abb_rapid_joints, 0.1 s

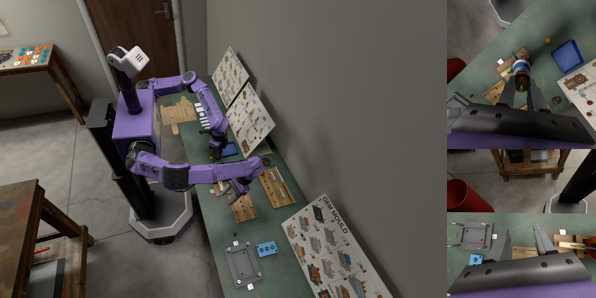R joints 139 43 24 89 -9 -127 44, 432 -404 205, -53 -19 -82, -33 94 0, 49. L joints 111 -11 83 69 -33 -106 72, 426 -160 232, 0 0 -100, 65 76 0, 27. Torso joints 729. Base. Camera 296 -880 1171, 13 61 -78, 99 -16 4
T_ROB_R: MoveAbsJ [138.7,43.5,23.6,89.2,-9.4,-126.9,43.5], vmax, fine, tool0;
T_ROB_R: g_MoveTo 48.6;
T_ROB_L: MoveAbsJ [111.3,-10.9,83.2,69.2,-32.8,-106.4,71.7], vmax, fine, tool0;
T_ROB_L: g_MoveTo 26.8;
Set_torso [729.2];
Set_base [0.0,0.0,0.0];

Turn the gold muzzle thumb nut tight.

T_ROB_R: MoveAbsJ [138.8,43.4,23.6,89.2,-9.4,-126.9,43.6], vmax, fine, tool0;
T_ROB_L: MoveAbsJ [106.2,-10.4,88.9,69.4,-37.0,-112.2,44.7], vmax, fine, tool0;
T_ROB_L: g_MoveTo 0.0;
